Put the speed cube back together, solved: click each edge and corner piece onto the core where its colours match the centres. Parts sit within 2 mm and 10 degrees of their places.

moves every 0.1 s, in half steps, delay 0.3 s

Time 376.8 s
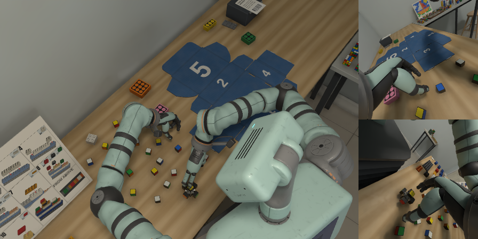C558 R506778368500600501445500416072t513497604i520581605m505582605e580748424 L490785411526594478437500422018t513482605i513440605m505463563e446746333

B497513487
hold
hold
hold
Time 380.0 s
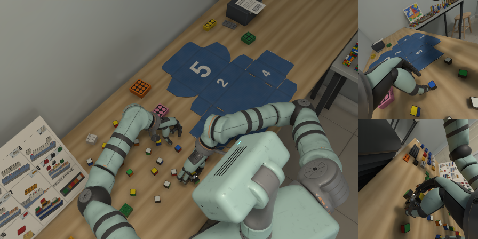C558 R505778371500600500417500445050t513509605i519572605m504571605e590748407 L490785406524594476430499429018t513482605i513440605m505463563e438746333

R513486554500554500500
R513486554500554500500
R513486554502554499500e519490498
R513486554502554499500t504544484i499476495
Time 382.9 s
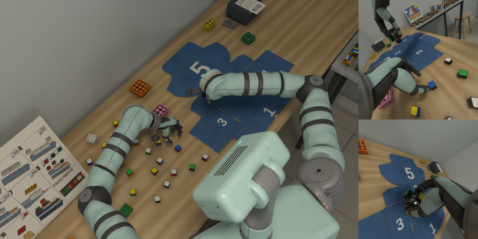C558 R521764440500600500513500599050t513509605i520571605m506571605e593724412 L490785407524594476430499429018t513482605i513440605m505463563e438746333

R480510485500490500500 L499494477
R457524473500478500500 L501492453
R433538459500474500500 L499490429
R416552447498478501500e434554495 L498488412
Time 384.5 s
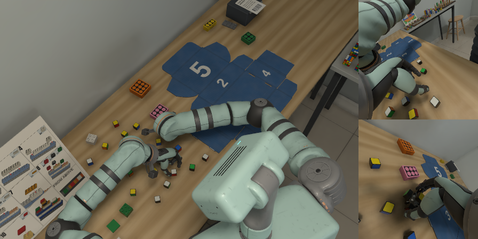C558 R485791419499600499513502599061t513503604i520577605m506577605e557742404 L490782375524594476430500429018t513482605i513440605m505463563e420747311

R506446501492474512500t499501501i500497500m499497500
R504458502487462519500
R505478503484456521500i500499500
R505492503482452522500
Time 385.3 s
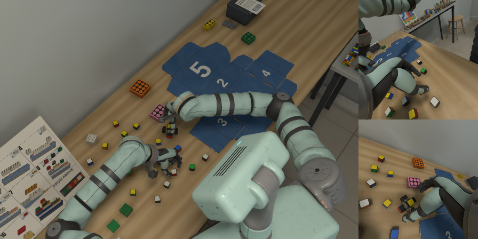C558 R486779420484597480470514594072t512497605i520581605m505581605e573741409 L490782375524594476430500429018t513482605i513440605m505463563e420747311

R503500503483452524500
R503498503483452524500
R503500503483450524500
R500500503483450524500
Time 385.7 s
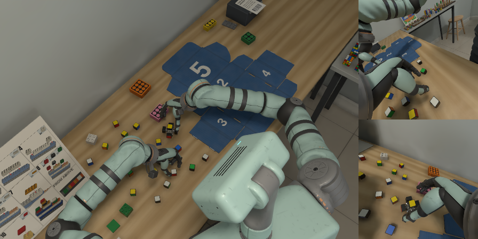C558 R486779420479590461436517575072t512497605i520581605m505581605e583746408 L490782375524594476430500429018t513482605i513440605m505463563e420747311

R498502501483452524500
R498508501485452523500
R500526500487458519500
R500544500490466516500
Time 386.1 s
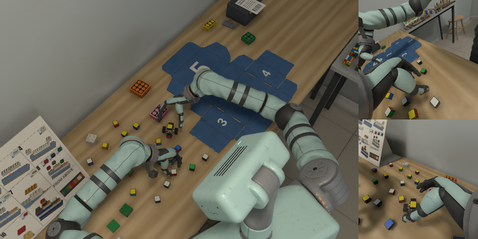C558 R486779421482579442411511543072t512497605i520581605m505581605e582751406 L490782375524594476430500429018t513482605i513440605m505463563e420747311

R500548497493480511500
R502542496t500501500i500498500m500497500
R503528497t500507500i500492500m500492500
R503512497502500499500t500511500i500489500m500488500
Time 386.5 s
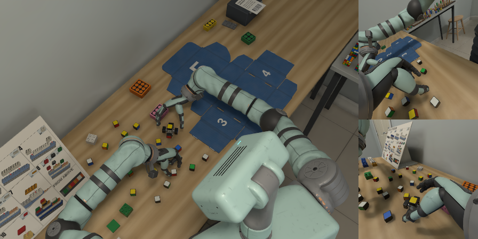C558 R486786421490571430401500515072t512497605i520581605m505581605e571754403 L490782375524594476430500429018t513482605i513440605m505463563e420747311

R502502499i500489500m500488500
Rt500509500i500489500m500490500
R500494497t500506500i500498500m500497499
R502488496t502525497i499491499m500490497
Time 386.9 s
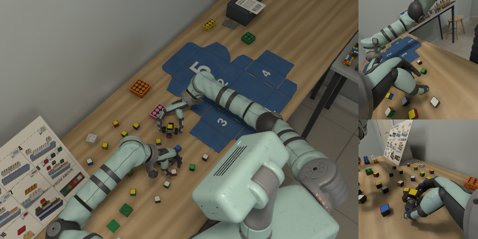C558 R486792421490570430401500514055t512505605i520572606m505572605e568756401 L490782375524594476430500429018t513482605i513440605m505463563e420747311

R503470497t503542489i498483497m500483494
R502452499t504546486i498479496m500479493
R502446499t504546485i498476495m499476493
R502450496
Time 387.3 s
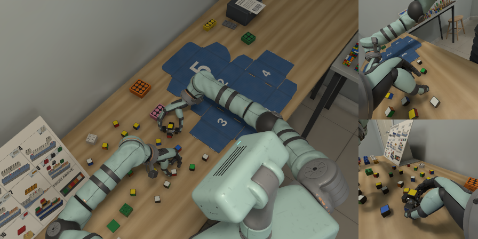C558 R486791421491571430401500514052t513506605i520570606m505570605e568756401 L490782375524594476430500429018t513482605i513440605m505463563e420747311

R502468496
Rt504545484
R502496499
hold
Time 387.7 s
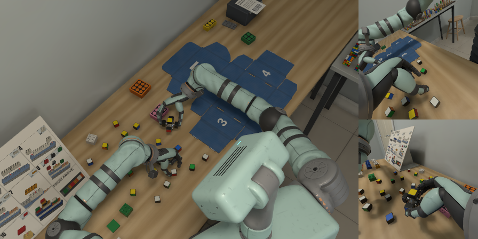C558 R486781421490571430401500514050t513507605i520570605m505570605e570753404 L490782375524594476430500429018t513482605i513440605m505463563e420747311

R502496499503500500500
R506492498510500500500
R510488500522500498500
R515484503535500495500t504544485
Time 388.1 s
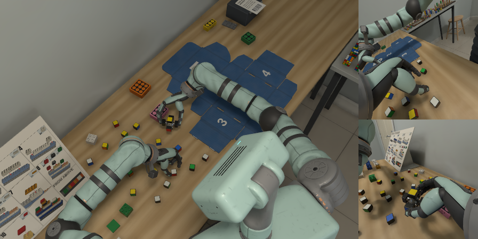C558 R486780421490571430401500514050t513507605i520570605m504570605e570753404 L490782375524594476430500429018t513482605i513440605m505463563e420747311

R520480502546500493500
R521480504551500492500t503543486i498477495m500477493
R521480504551498492500 L501498502
R520480502549498494500 L501500523
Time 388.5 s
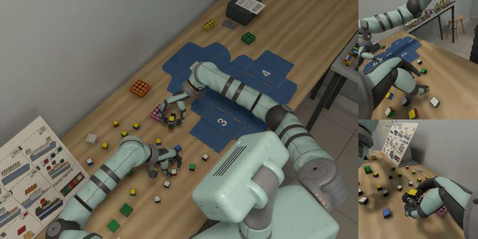C558 R488778422493584446401500514050t513507605i520570605m504570605e575752405 L490782375524594476430500429018t513482605i513440605m505463563e420747311

R518482503549500494500 L501502548
R521484504549500494500 L505506579
R521482504549500494500 L507508600
R521484504549500491500t503542487i499478496m500478494 L507506600
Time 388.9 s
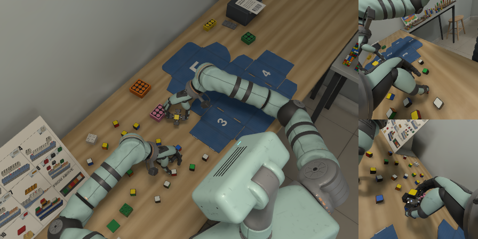C558 R493775424497598483401500513050t512507605i519570605m505570605e584748407 L490782379524594476430500429018t513482605i513440605m505463563e421747312

R521484504551500492500e512502498 L505506589503500500500
R520486502551500492500 L502504560
R520486502551500492500 L501500530
R518486503551500492500 L500498513
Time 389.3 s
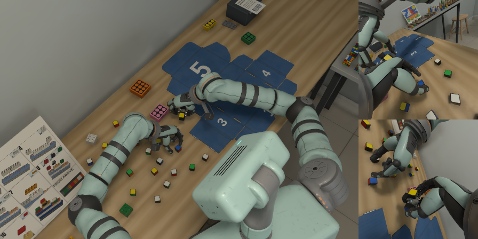C558 R497772427503598521401500514050t512507605i520570605m505570605e590745408 L491784400524594475430499429018t513482605i513440605m505463563e432747327

R517488502548500492500 L499496506
R514488501539500494500
R511490501527500496500i498479496
R506494501513500497500t504541488
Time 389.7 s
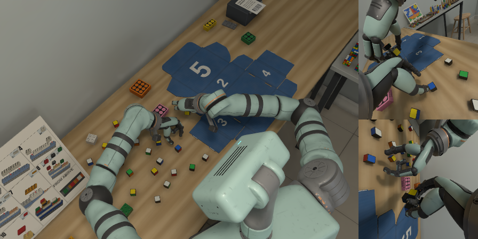C558 R502769429507582557401500514050t512507605i520570605m505570605e593747408 L491785407524594476430500429018t513482605i513440605m505463563e438746334

R502498499504500499500
hold
hold
R510498484490494500500 L487490477503502503500
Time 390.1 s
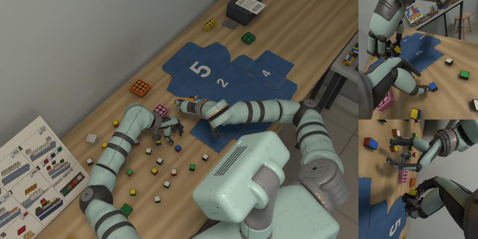C558 R504768431509571570401500513050t512507605i520570605m505570605e594748407 L491785407524594476430500429018t513482605i513440605m505463563e439746334

R522498470477486501500 L471484454508504506500
R530500455464478501500 L454476431512504511500
R539502443454472501500 L441470412514506514500
R542504437448470499500 L434468404515506516500
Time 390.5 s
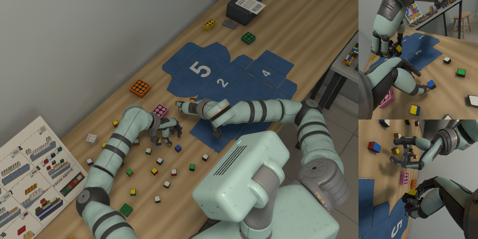C558 R505769428507575566400500510050t512507605i520570605m505570605e596748407 L489784404522595477429500430018t513482605i513440605m505463563e437746332

R542504437448470496500 L434468404515506516500
R542504437448468493500 L433468405514508514500
R539504440450470489500 L435470408514508514500
R530502452458476490500 L448474424512506511500
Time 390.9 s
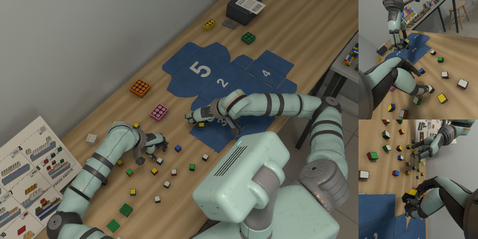C558 R513770415497593537401501489050t512507605i520570605m505570605e608742406 L476778386511599489427500432018t513482605i513440605m505463563e421744315

R522500467471482493500 L463482445506504508500
R512500483483490495500 L482490471504502505500
R505500493
hold
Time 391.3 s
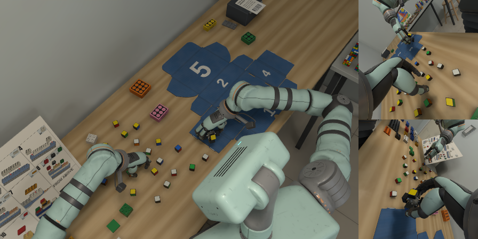C558 R521772403499600505405500469050t512507605i520570605m505570605e615738405 L463773369501600499424500435018t513482605i513440605m505463563e411738293

hold
L500496497
hold
R497494503504504502500 L509500511496500498500
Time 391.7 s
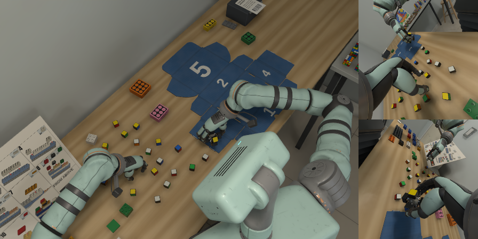C558 R522772401500600500406500466050t512507605i520570605m505570605e615737405 L461772367500600500423500436018t513482605i513440605m505463563e410736289

R490494513511508504500 L524508532493498495500
R484494528522514505500 L543516556490494490500
R476492540533520509500 L560524580486492486500
R471490544539524510500 L569528594482492484500
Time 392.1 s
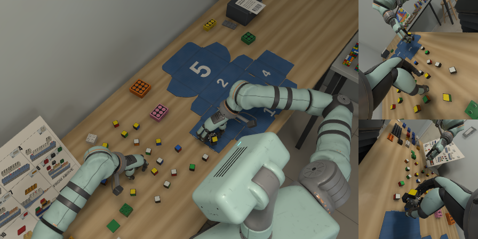C558 R521772402499600503405500468050t512507605i520570605m505570605e615737405 L463773369501600498423500436018t513482605i513440605m505463563e410736290

R470490545540524508500e473520504 L572530598482492484500
R469490544541524506500e464526506 L571530594485492484500
R467490542542526504500 L568528589486492483500
R466490543542526502500 L555522571489492486500
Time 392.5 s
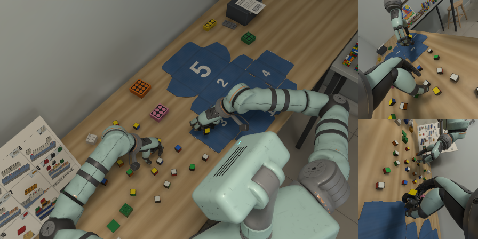C558 R515771412496596528401501483050t512507605i520570605m505570605e612738406 L476779387512598486427499432018t513482605i513440605m505463563e418742310

R465490546543524499500 L537512545
R468490539538522500500 L518504522500498497500
R476492527530516499500 L508500509
R485494517520510499500
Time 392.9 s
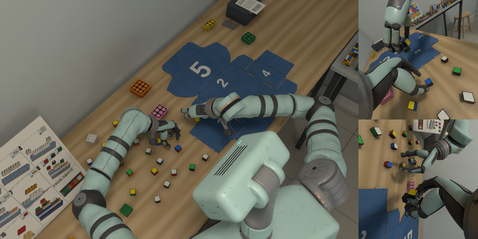C558 R508769424502583556400501503050t512507605i520570605m505570605e603743407 L490785404524594476430499428018t513482605i513440605m505463563e434746330

hold
hold
R500498497502500499500
hold
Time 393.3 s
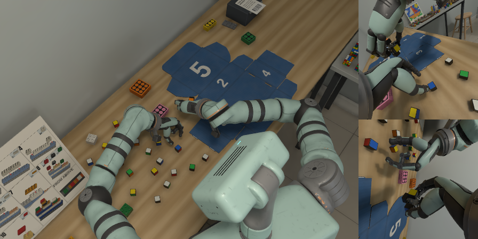C558 R504768430509571570401500513050t512507605i520570605m505570605e595747407 L491786407524594476431500428018t513482605i513440605m505463563e438746333

hold
R507498487491494502500t505542488 L487490477503500503500
R517498473481488502500 L471482454508502506500
R525498461472482500500 L453474433512506511500
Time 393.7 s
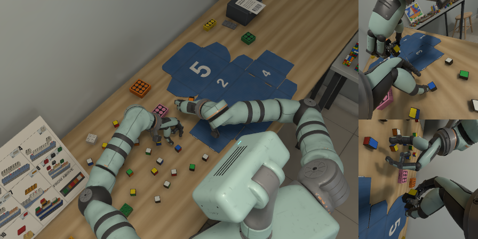C558 R504768430509571570401500513050t512507605i520570605m505570605e594747407 L491786407524594476431500428018t513482605i513440605m505463563e438746333

R532502453463478499500 L441470414514508514500
R535502451459476500500 L434468407515508516500
R535502451458476499500 L433466405515508516500
R535504451458476496500t502542487 L433466405514508514500
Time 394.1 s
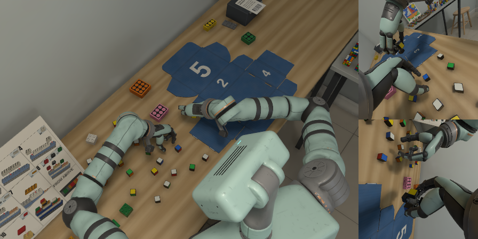C558 R508769424502581558400501503050t514507605i520570605m505569605e600745407 L483782396517597482429500430018t513482605i513440605m505463563e429746325

R532504451459476494500 L437468410514508514500
R532504451458476493500 L449474425512506511500
R532504453460476492500 L464482447506504508500
R527502463468480492500 L480490472504504505500
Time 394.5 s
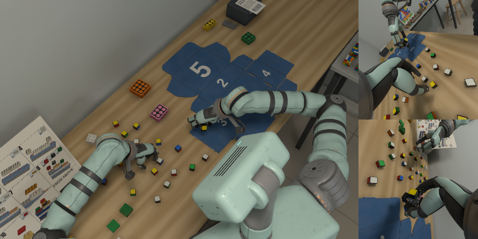C558 R515771412496595530401501484050t514507605i520570605m505569605e611739406 L468775376505600495425500434018t513482605i513440605m505463563e414740303

R520502474477486493500 L494494489
R510500484486492496500
hold
hold
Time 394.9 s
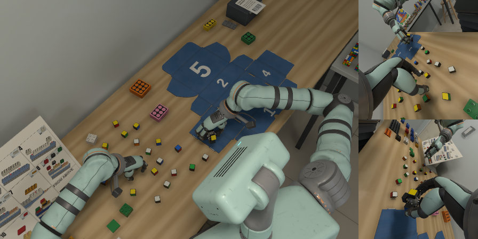C558 R521772403499600504405500468050t513507605i520570605m505569605e615736405 L461772367500600501423500436018t513482605i513440605m505463563e410736289

hold
R502498499
hold
R503498500
R503498500
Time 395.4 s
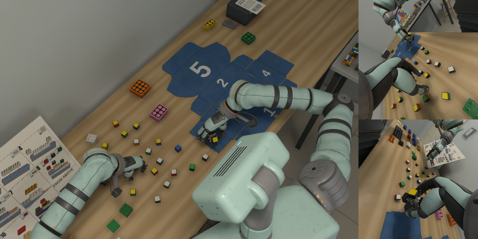C558 R522772401500600500406500466050t513507605i520570605m505569605e615736405 L461772366500600500423500436018t513482605i513440605m505463563e409735288

hold
R502498499t502542488i499479496
hold
R500496500 L503498503
R494494508507506502500 L516504520495498497500
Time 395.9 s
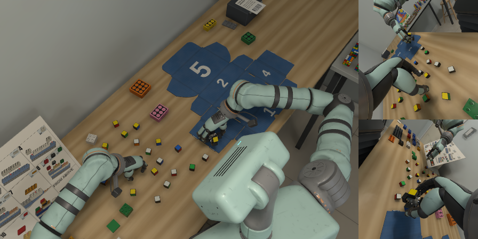C558 R522772402500600500406500466050t513507605i520570605m505569605e615736405 L461772366500600500423500436018t513482605i513440605m505463563e409735288

R487494519518512506500 L533512543491496492500
R480494532529518507500t503541488i498480496m500479494 L550520570487494487500
R473492543538522508500 L565528589483494485500
R470490545540524508500e475518505 L572530598483492485500
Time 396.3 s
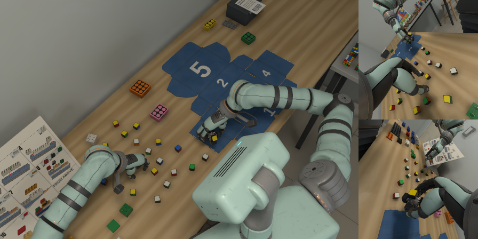C558 R521772403499600504405500469050t512507605i520569605m505570605e615736405 L464773370502600497424500435018t513482605i513440605m505463563e410736291

R467488545539524507500t504540489m499479494 L574530597485492484500
R467488545541524506500 L570528592485492484500
R467490545544524503500 L563526583486492486500
R466490543542526502500 L545518559492494491500
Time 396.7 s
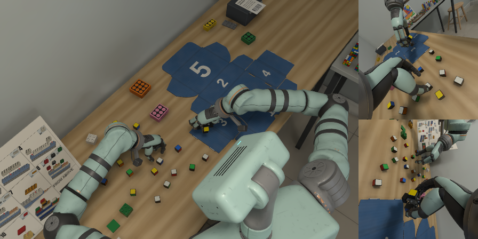C558 R514771414496595531401501486050t511507605i520569605m506570605e612738406 L478780390514598484427499432018t513482605i513440605m505463563e420742314

R464490542541524500500 L527510533498496494500
R471490534534520498500 L511502514
R479492522524514498500 L504498505
R490494510514508499500
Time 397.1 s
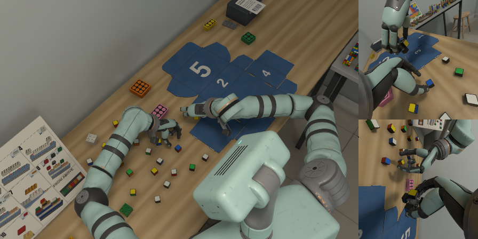C558 R507769426503581559400500505050t511507605i520569605m506570605e602742407 L490785405524594475430499429018t513482605i513440605m505463563e436746332

hold
hold
hold
hold
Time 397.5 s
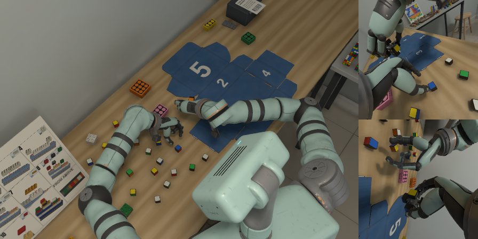C558 R504768431510571570401500514050t512507605i520569605m506570605e594746408 L491786407525594476430500428018t513482605i513440605m505463563e438746333

hold
R497496497t505540489
hold
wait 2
L504510492
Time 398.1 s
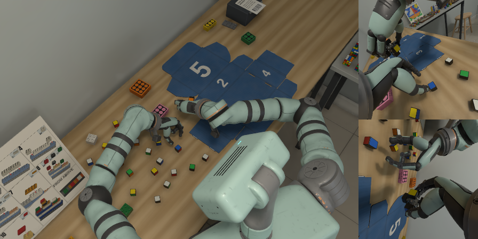C558 R503768431510571570401500514050t512507605i520569605m506569605e594746408 L491786407525594476430500428018t513482605i513440605m505463563e438746333

L505524483
L505532481500502500500
L506536482t500495499i500501500
L506530488t500493499i500504500
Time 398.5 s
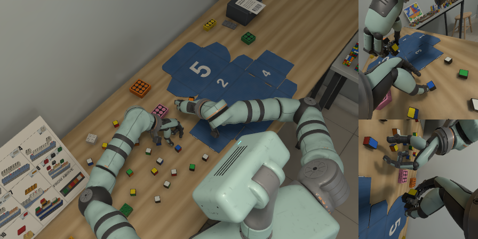C558 R504768431510571570401500514050t513507605i520569605m506569605e594746408 L492788406524594476430500428018t513482605i513440605m505463563e438747333

L502520493
R500496497 L500510497t500496500
Lt500497500i500504500
hold
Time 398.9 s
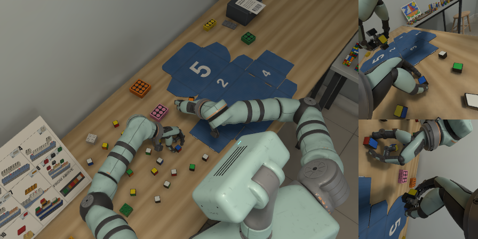C558 R503768431510571570401500514050t513507605i520569605m506569605e594746408 L493795403524594476430500429012t513478604i513442605m505463563e438752331

L500494497t500497500i500504500
L502486496503500503500t500497500i500500501
R499500498 L501474494505498506500t500498499i500503499m500500499
R490520498 L497462490513498513500t500494498i501507498m500500497
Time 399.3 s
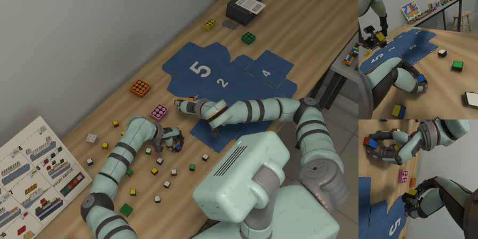C558 R503768431510571570401500514050t513507605i520569605m506569605e594746408 L493796403524594476430500429008t513475604i513445605m505463563e439752330

R479542496498500501500 L493458488522498524500t501491497i502511496
R469566497 L486470483529496533500m500500497
R465582498500502503500t503532493i499485498m499484496 L481486480535496536500t501490497m500500497e470494473
R472574497t501511499i500495499m500494499 L480494478537496539500
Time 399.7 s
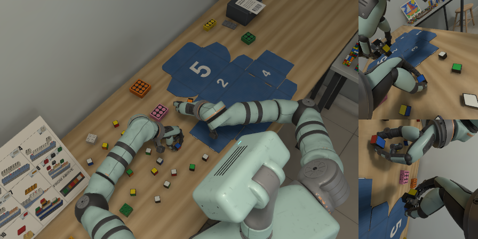C558 R502772431510571570401500514050t513507605i520569605m506569605e593747407 L492791402517597483431499428006t513474604i513446605m505463561e435750329

R482554497t500499500i500501500m500501500 L480494478537494542500m500500497
R492532496498500501500t499499500i500501500 L479494478537494542500
R497516497t499499500i500502500m500502500 L479496481537496542500
Rt500499500i500502500m500502500 L479498481537496545500m500500498
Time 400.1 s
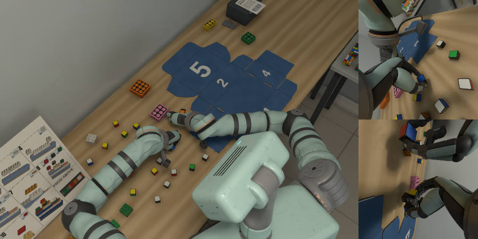C558 R495788431510572569401499515052t514506604i521570605m505570605e588756404 L487788399488599510433499425005t513473604i514447605m505463558e428747323

R502498499497500500500t500495499i500505500m500506500 L479498481535494543500
R501496502484500503500t500492499i500509500m500510500 L483498485528496534500
R501494504468500505500t500496500i499506500m500507500 L494498489520496525500m500500498
R504494505458498506500i499502500m500502500 L521502494511498514500
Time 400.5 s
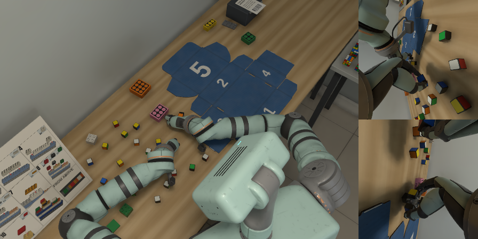C558 R494792430510573568401499515057t513503604i521572605m506572605e587759402 L481787396457583535437500423005t513473604i514447605m505463555e426750319

R504494505451498506500t500502501 L547506498
R504494507447498507500i500499500m500498500 L568516498501500504500
R502494509447498507500t500504500i500497500m500498500 L574526496
R502494506451500506500t500509500i500492500m500493500 L550530495504500505500
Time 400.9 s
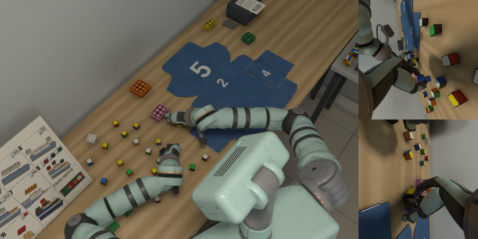C558 R495792431507588548401500514069t513498604i520579605m506580605e588755404 L482787394444570544438500421005t513473604i514447605m505463553e429756317

R503494503457500507500t500511500i500488500m500488500 L521532494507500505500t501493498i500507498m500499499
R500496500471500506500t500512500i500488500m500488500 L508526494t500498500i500502500m500499500
R499496498485500504500t500507500i500497500m500498499 L505514493t500501500i500499500m500501500
Rt501526497i499491499m499493498 L505506493t500501500i501499500m500501501
